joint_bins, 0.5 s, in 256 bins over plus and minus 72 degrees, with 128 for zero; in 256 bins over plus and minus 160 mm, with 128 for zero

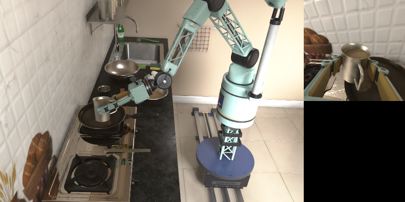R joints -42 44 104 -139 41 -6, 904 604 279, 90 24 -37, 15 -96 -25, 77. Torso joints 153. Base. Camera 661 1779 1083, 0 -84 -54, -100 -2 4

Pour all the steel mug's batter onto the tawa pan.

128 128 128 128 128 128 95 128 128 128 128
